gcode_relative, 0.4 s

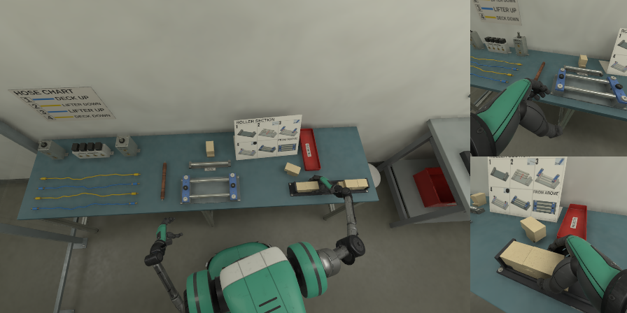R 407 -529 54, 11 58 -81, 99 -16 2, 56, tips 14 10 124, 21 81 125, 4 80 125, -13 80 121, -28 81 109. L 352 307 191, 18 -58 -79, -95 -31 1, 76, tips 15 -1 125, 21 -92 126, 4 -93 125, -12 -93 122, -28 -94 107. Base. Camera 95 66 1511, 40 -11 -91, -26 -97 1

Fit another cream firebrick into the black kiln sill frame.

T1 G91 G1 X0.2 Y-2.0 Z13.6 A0.0 B0.0 C0.0 S63.8
T1 M100 (thumb) 0.6 -3.9 0.0
T1 M100 (index) 0.0 4.8 0.0
T1 M100 (middle) 0.0 5.8 0.0
T1 M100 (ring) 0.0 5.8 0.0
T1 M100 (little) 0.0 5.6 0.1
T2 G91 G1 X0.0 Y0.0 Z0.0 A0.0 B0.0 C0.0 S76.4
